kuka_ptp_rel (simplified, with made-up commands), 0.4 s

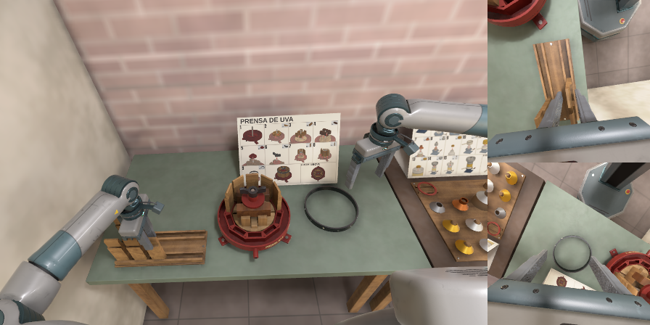R joints 110 43 -98 112 106 -90 54, 546 -210 248, 0 0 -100, -24 97 0, 108. L joints 99 76 -100 107 -88 88 -67, 510 503 134, 0 0 -100, -99 13 0, 32. Torso joints 651. Base. Camera 30 228 925, 70 -7 -71, -15 -99 -5

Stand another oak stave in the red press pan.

L: PTP_REL {A1 -0.02, A2 -0.04, A3 0.01, A4 -0.08, A5 0.08, A6 0.05, A7 0.01}
L: GRIP(0.1)
